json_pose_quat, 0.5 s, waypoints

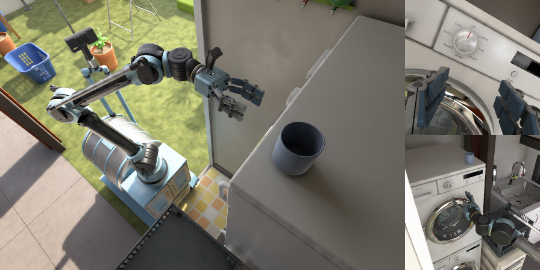R 757 167 703, 100 -5 -1, -4 -97 24, 78. Camera 938 -196 1168, -39 38 -84, 77 63 -7
{"arm": {"position": [0.757, 0.167, 0.703], "rotation": [0.100, 0.707, 0.068, 0.696], "gripper": 0.078}}

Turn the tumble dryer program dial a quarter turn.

{"arm": {"position": [0.802, 0.205, 0.750], "rotation": [0.125, 0.696, 0.123, 0.696]}}
